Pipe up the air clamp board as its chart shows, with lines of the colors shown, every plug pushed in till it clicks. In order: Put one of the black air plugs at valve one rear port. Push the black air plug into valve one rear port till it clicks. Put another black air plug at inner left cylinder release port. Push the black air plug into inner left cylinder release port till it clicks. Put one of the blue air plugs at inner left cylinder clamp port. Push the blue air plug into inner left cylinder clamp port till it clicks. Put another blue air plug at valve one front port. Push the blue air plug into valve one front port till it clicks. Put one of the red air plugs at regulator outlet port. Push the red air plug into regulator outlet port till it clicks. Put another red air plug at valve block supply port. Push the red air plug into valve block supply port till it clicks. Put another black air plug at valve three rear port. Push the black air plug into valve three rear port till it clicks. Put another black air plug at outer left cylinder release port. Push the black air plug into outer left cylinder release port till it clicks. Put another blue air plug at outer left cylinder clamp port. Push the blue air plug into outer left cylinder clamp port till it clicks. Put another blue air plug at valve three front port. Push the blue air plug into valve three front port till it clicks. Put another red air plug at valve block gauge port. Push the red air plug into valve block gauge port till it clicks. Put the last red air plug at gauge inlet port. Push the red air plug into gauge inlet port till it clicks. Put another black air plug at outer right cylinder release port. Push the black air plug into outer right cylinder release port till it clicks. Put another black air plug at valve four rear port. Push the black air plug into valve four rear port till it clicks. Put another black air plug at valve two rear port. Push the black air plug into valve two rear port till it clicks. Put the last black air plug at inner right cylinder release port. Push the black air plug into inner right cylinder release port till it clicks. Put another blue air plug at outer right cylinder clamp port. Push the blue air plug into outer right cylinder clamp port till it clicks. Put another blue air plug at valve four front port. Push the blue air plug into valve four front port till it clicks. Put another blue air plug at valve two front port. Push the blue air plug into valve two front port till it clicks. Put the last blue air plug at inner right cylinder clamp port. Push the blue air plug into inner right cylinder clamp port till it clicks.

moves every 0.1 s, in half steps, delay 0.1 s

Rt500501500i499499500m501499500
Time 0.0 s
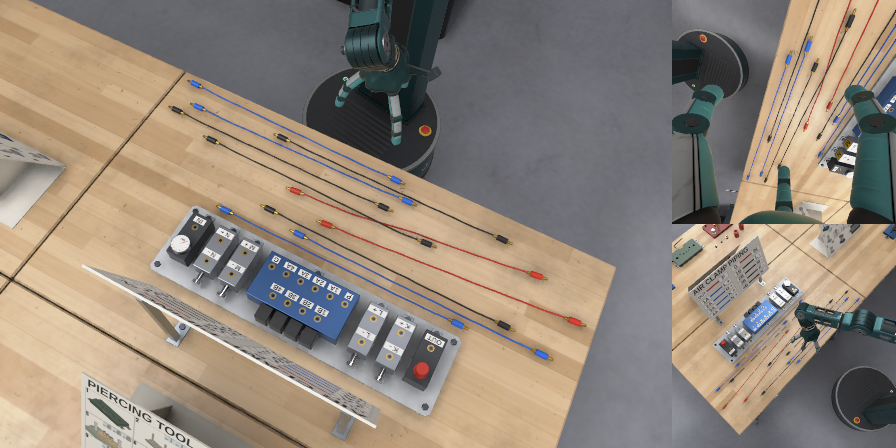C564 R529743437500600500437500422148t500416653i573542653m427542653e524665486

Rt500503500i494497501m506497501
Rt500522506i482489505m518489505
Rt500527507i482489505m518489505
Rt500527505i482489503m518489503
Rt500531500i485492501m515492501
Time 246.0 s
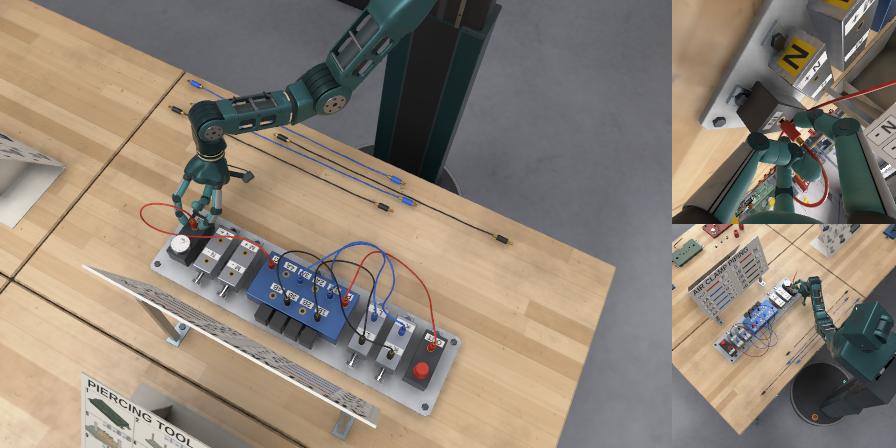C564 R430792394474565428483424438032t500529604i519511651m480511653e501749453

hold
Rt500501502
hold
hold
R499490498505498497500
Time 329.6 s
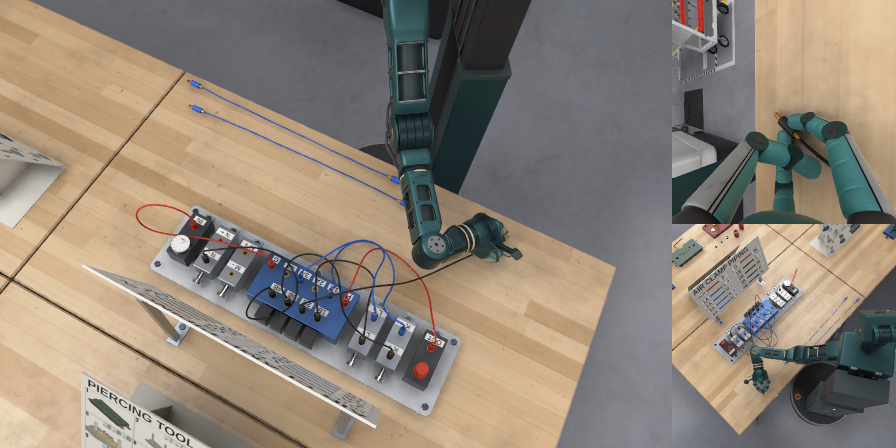C564 R603804391561574528433567468022t500530607i513507653m488507653e547760434

Ri494498497m507498497
Ri494498498m507498497
hold
hold
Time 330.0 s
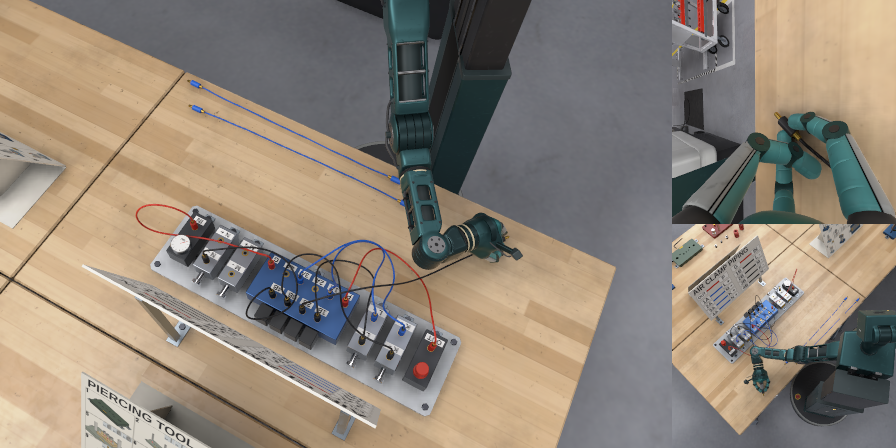C564 R603804391561574528433567468022t500530607i513507653m488507652e547760434

R500498500
R500496500
hold
hold
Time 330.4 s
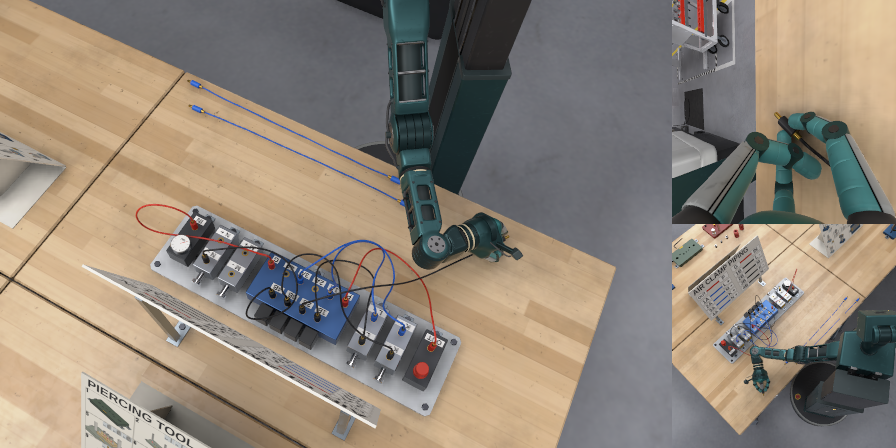C564 R603804391560574528433567468023t500529607i513508653m488507652e547760434

hold
Rt500500499
Ri491495497m508495498
Ri484491490m515491491
hold
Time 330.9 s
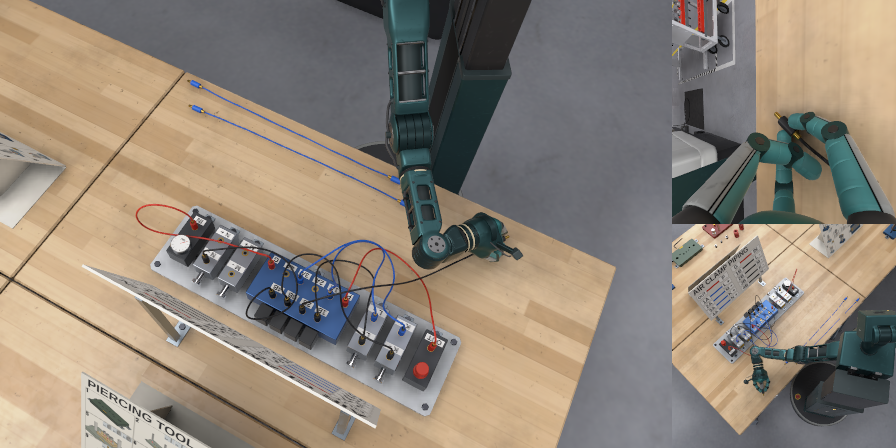C564 R603804391561574528433567468022t500529606i512507653m488507653e547760434

Rt500500501i485492491
hold
hold
Ri486492492
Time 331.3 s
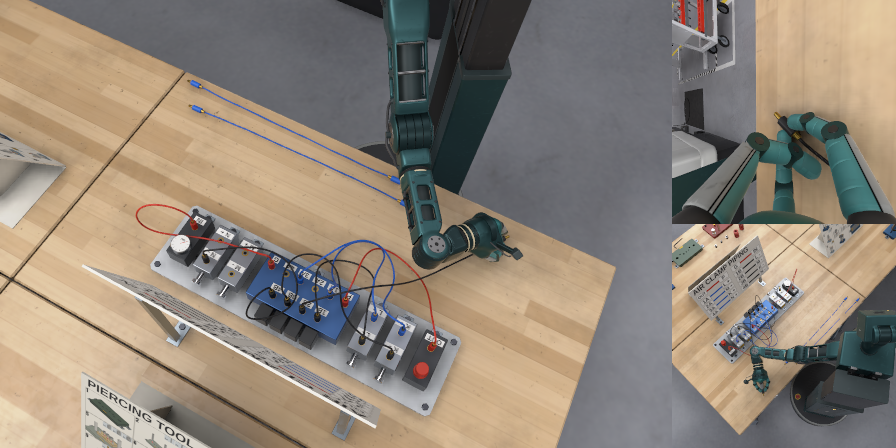C564 R603803391561574528433567468021t500529607i512507652m488507653e547760434

hold
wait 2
R496484499
R490468497
R479450492496502501500
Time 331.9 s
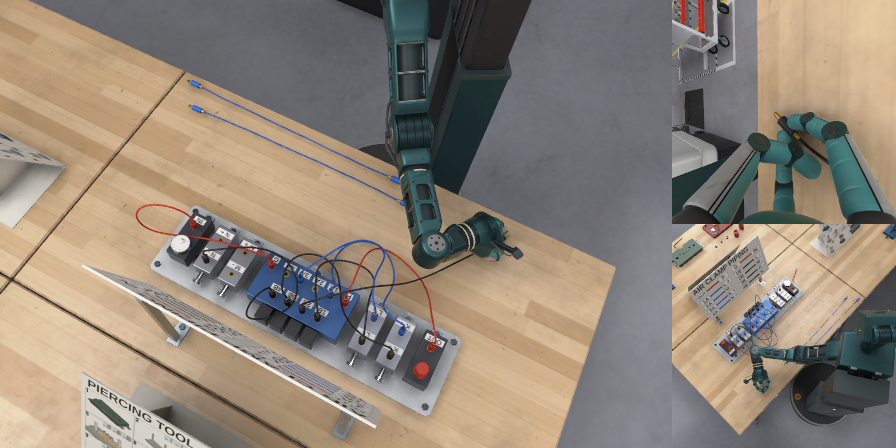C564 R602800391561574528433567468021t500530607i512507652m488507653e547761434

R466442489486502505500
R451444489470506511500
R441452494455510515500
R436460499443512518500
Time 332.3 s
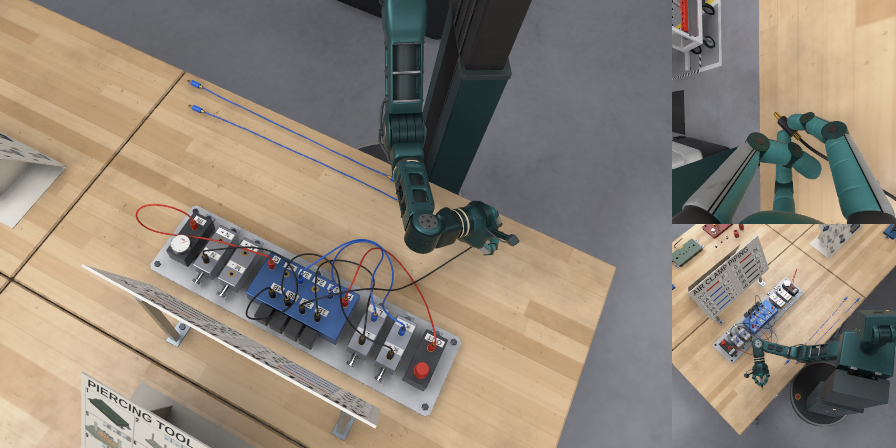C564 R592789388556582509427554459021t500529607i512507652m488507653e543766440

R437466503438512520500
R436472505435512524500
R434476507435512526500
R429478508437510526500
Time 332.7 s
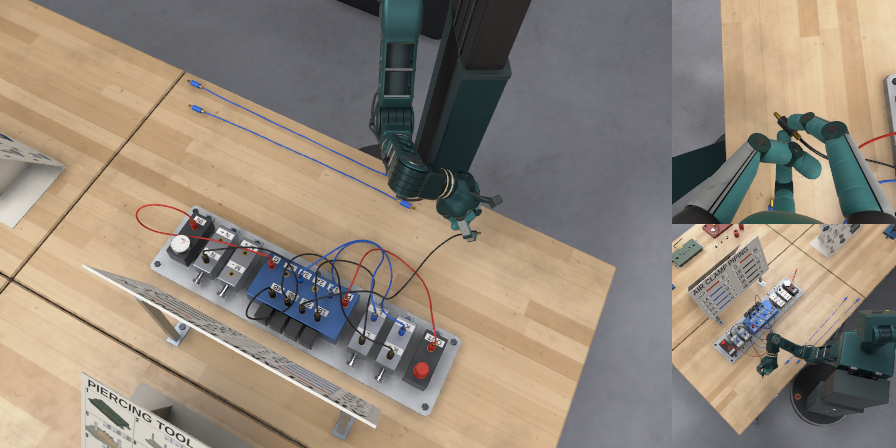C564 R578783388540584464416518449021t500530607i512507652m488507653e539775454

R423478508438508529500
R413476507439508533500
R403476505440506537500
R392476500445502543500
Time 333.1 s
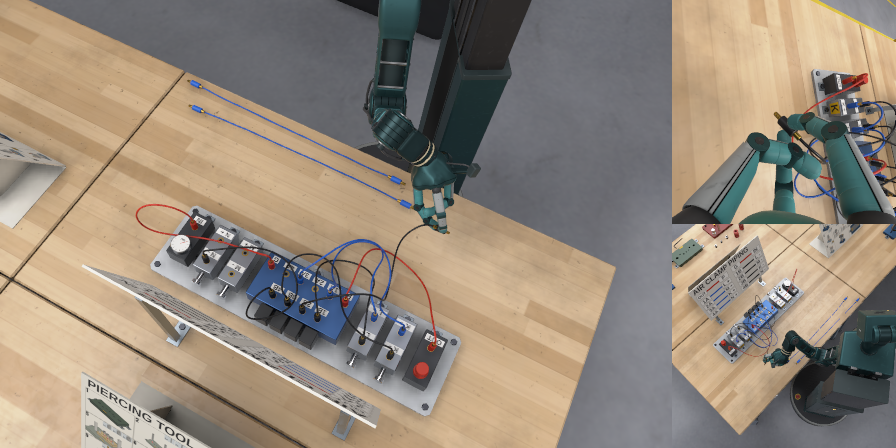C564 R559777388519566427414475455021t500530607i512507652m488507653e537781469

R383476495450500545500
R379476488459498545500
R377478479467498545500
R377482473474498543500
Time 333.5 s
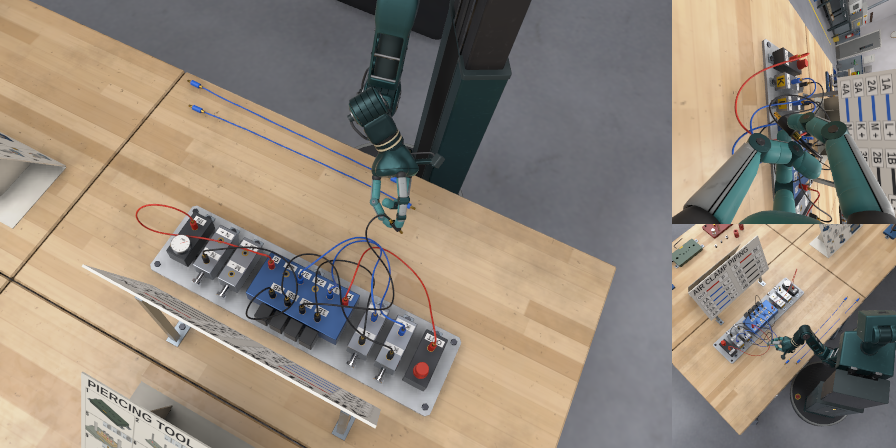C564 R533772385503543410430437467021t500529607i512507652m488507653e533783476

R377486466481496538500
R375488464488494536500
R376488462492494535500
R376492460497494534500
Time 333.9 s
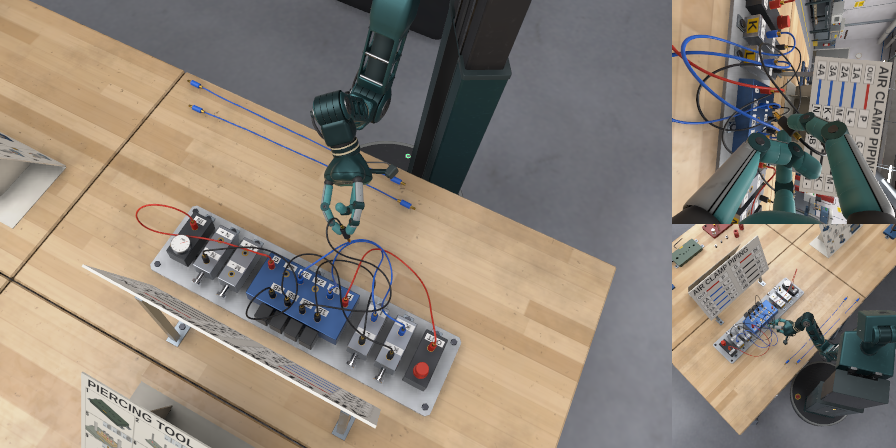C564 R506769378497533406451417472021t500530607i512507652m488507653e524780469

R376496460501492534500
R376500462508490531500
R377506466513490528500
R376514468522488527500
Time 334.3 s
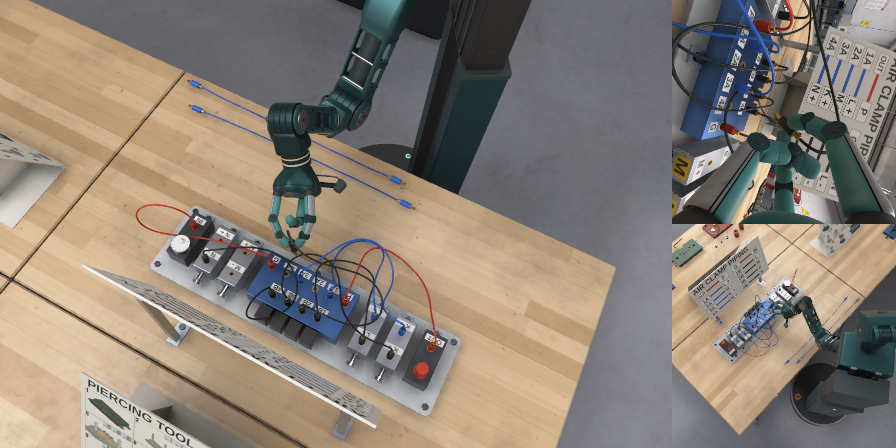C564 R479769370497536407474410466021t500529607i512507652m488507653e510772459

R377524473530488527500
R387538480539488523500
R402554488547488517500
R435554497541492511500
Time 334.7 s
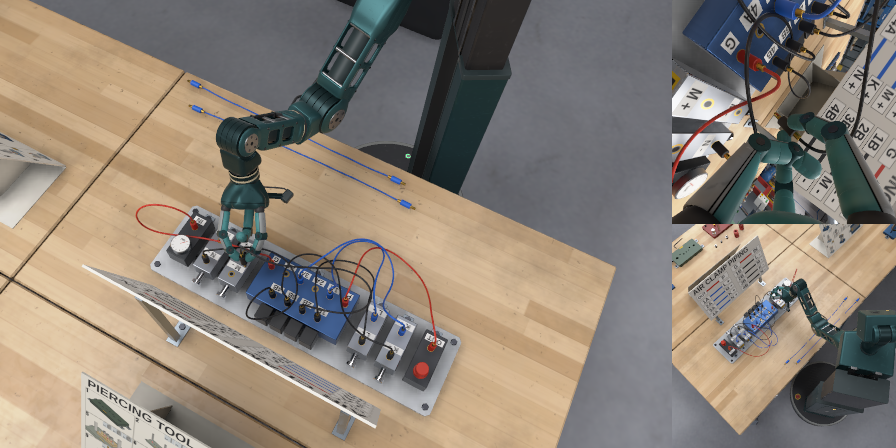C564 R455778367499559419493419441021t500530607i512507652m488507653e496757447

R471546500523496506500
R494530500510500503500
R500512500
hold
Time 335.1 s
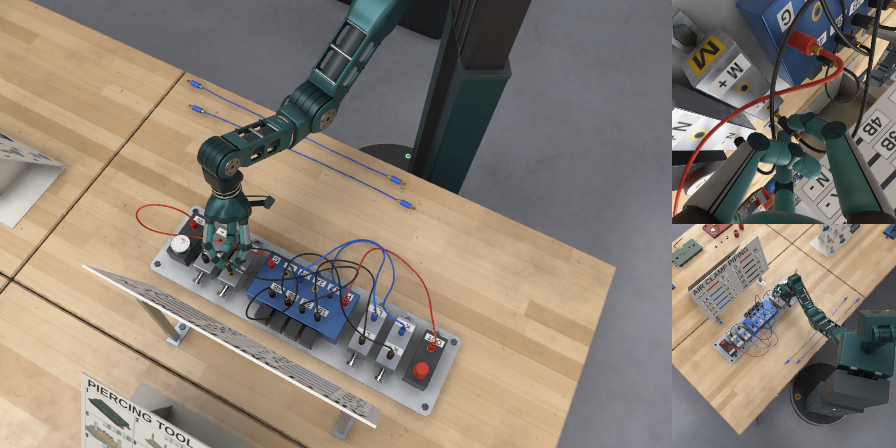C564 R451785367498567426496426433021t500530607i512507652m488507653e494753444

hold
hold
hold
hold
R502506501
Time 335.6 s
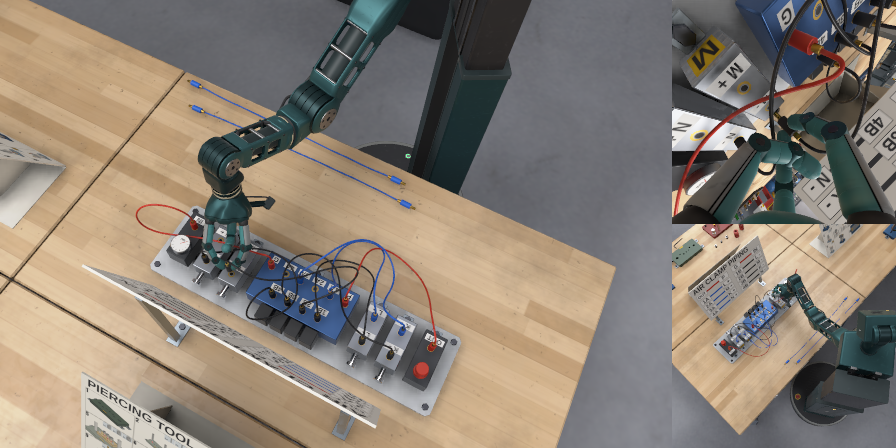C564 R451785367498567426496426433021t500530607i512507652m488507653e494753444

R500512500502502501500
R500514500
R500512500
R500514500
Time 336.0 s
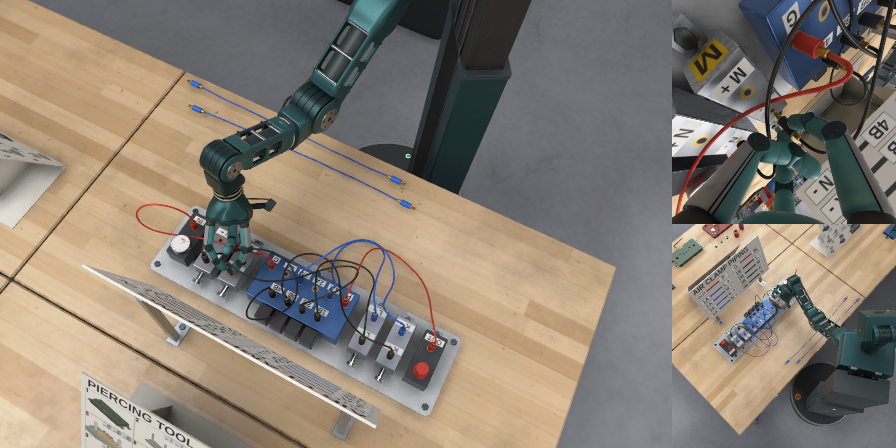C564 R451787367497568427496427432021t500530607i512507652m488507653e495754444

R500512500
hold
hold
hold
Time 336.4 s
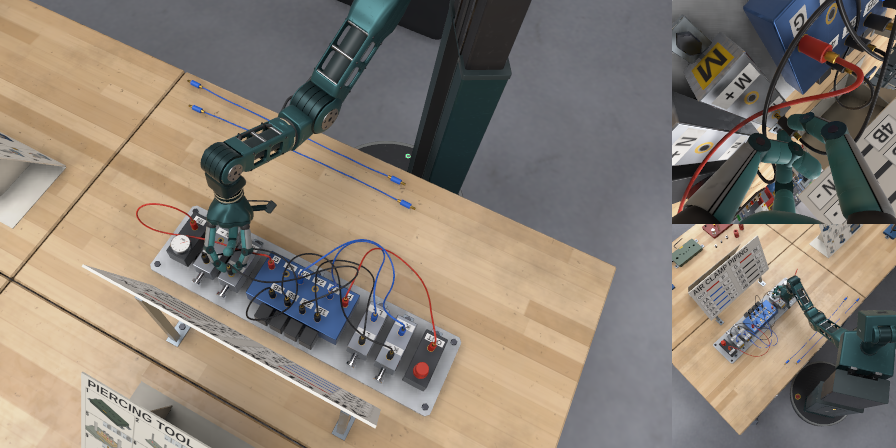C564 R451789367497568427496427432021t500529607i512507652m488507653e495754444

R500506500
R500510500
R500512500
R500512500
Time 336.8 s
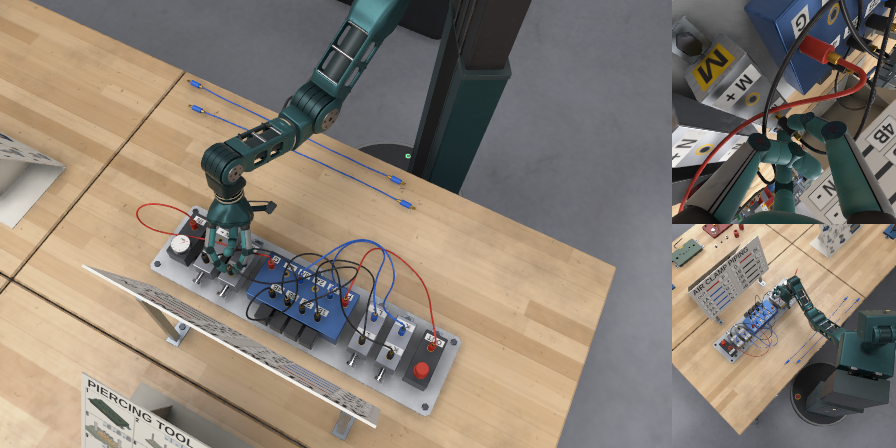C564 R451789367497568426496426432021t500530607i512507652m488507652e495754445

hold
R500508500
hold
hold
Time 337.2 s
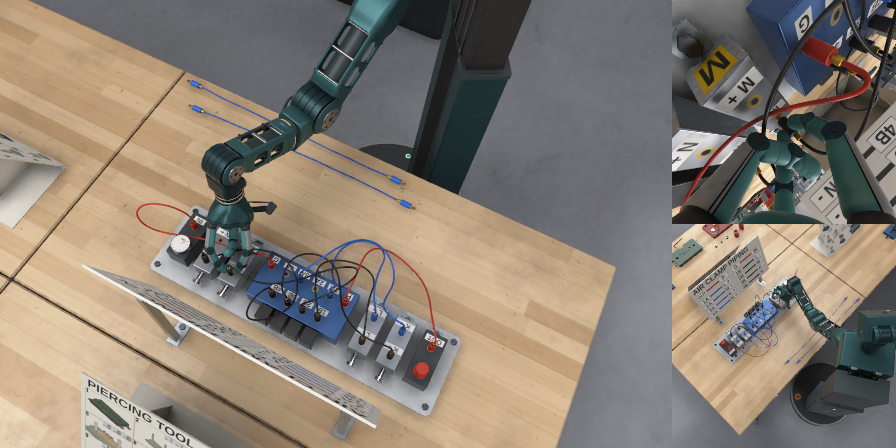C564 R452790367497568426496426432021t500529607i512507652m488507652e495754445

hold
hold
Rt500499497i504502499m496502499
Ri507504499m493504499
Rt500500499i507504499m493504499
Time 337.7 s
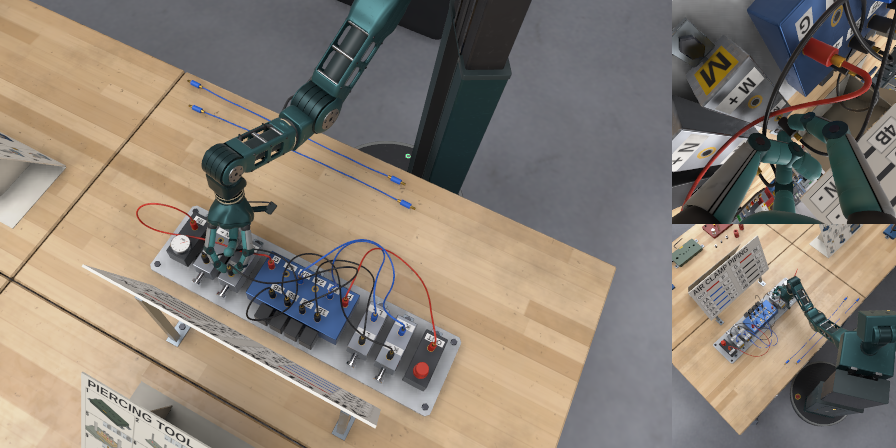C564 R452791367497568427496427432025t500529604i515508651m485509651e495755445

Ri507504500m492504500
Ri501501501m498501501
Rt500500501i499499501m501499501
Rt500500502
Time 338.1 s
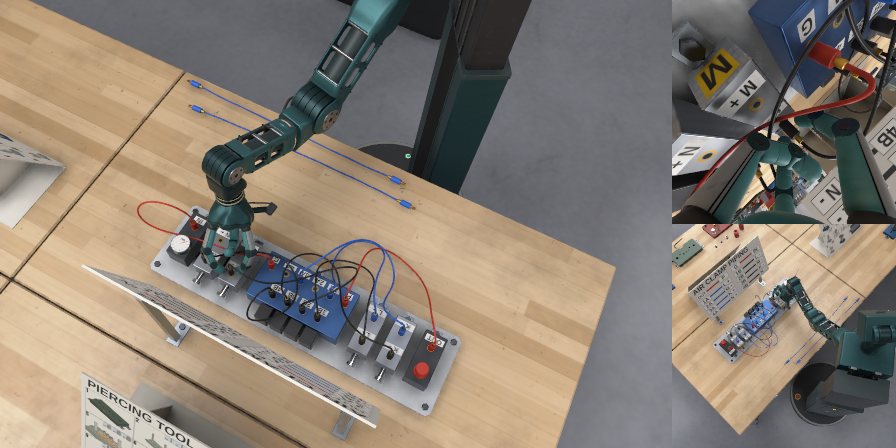C564 R452791367497568427496427432032t500529605i519511652m481511652e495754445

Ri498499500
hold
hold
R499490498504500501500
R499480498508502502500m500500501
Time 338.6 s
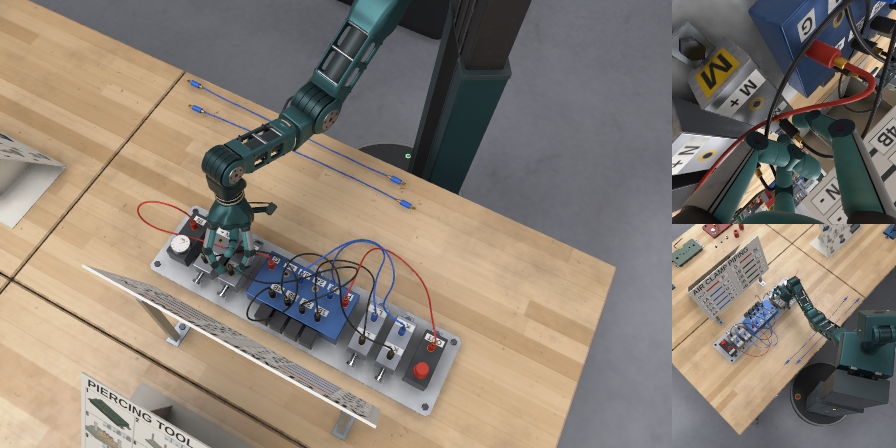C564 R452790367497569428496427431030t500529607i517510652m483510652e495754444

R499476496510502501500
R501478496508500500500
R501486496506500500500
hold
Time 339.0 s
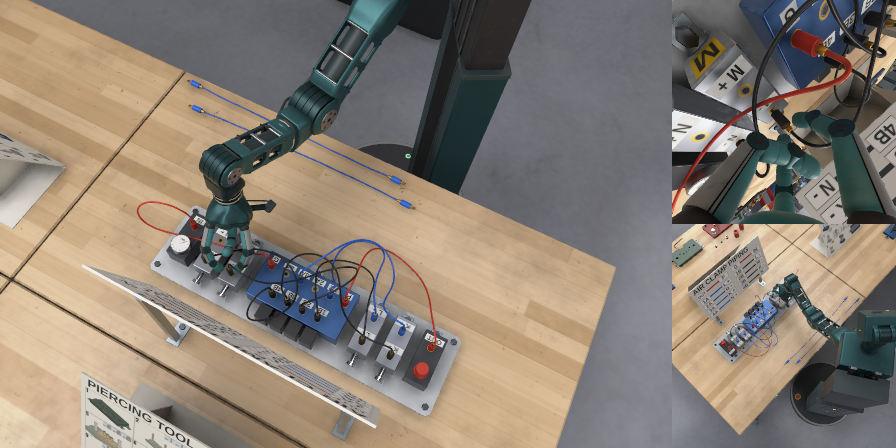C564 R451786366496573432496432427030t500529607i517510652m482510653e494750441

hold
hold
Ri492496501m509495500
Ri490494499m511494498
Ri489494497m512493496
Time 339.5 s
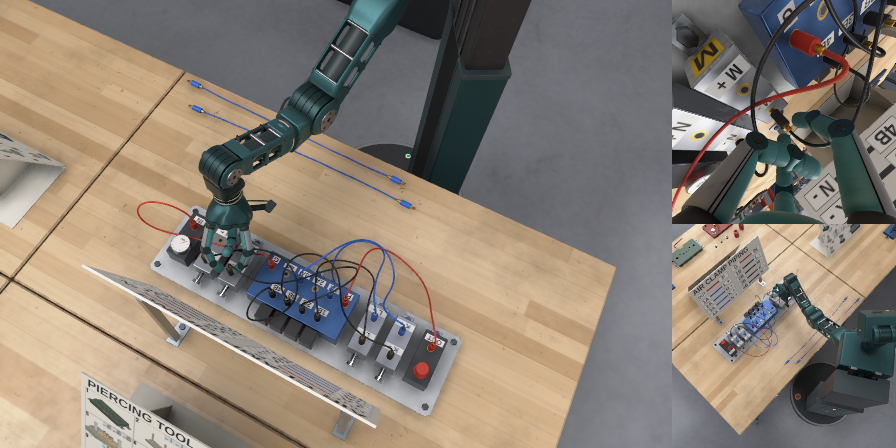C564 R451786366496573432496432427024t500529607i514508653m486508653e494750441

Ri490494496m509495496
Ri486492493m514492492
Ri486492492m515492491
Rt500500498
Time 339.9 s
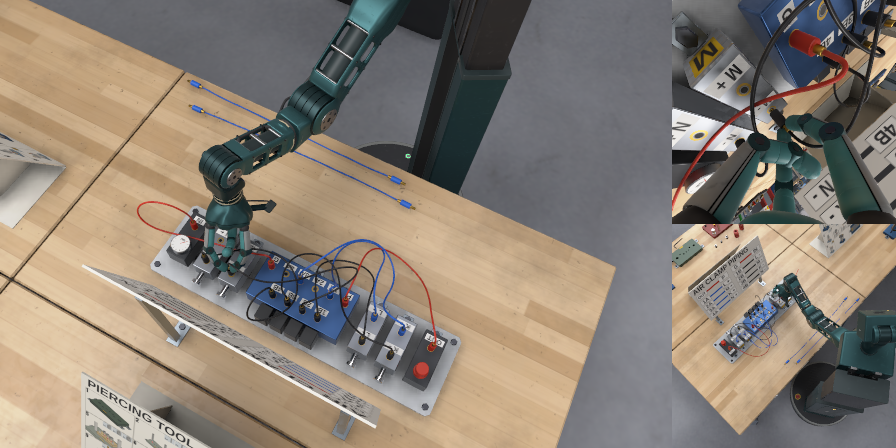C564 R451786366496573432496432427017t500529607i509505652m491505652e494750441

Rt500500497
Ri487493492
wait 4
R498502499
hold
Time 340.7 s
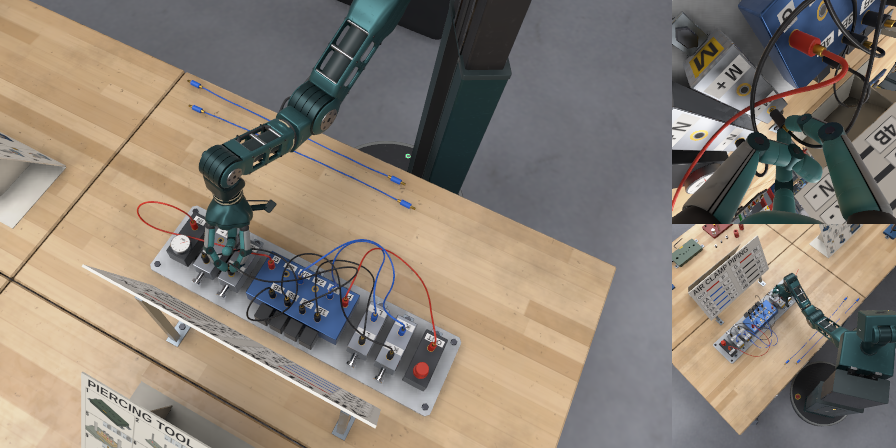C564 R451786366496573432496432427017t500529604i509505652m491505652e494750441

hold
hold
R501502498
R502504499
R502506499
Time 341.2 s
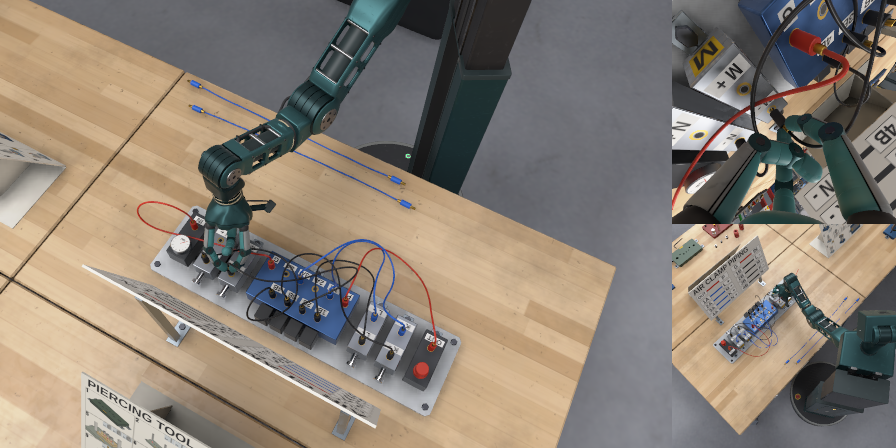C564 R451786366496573432496432427017t500529604i509505652m491505652e494749441

R502512499
R501518498500500500500
R500522500
R499526502
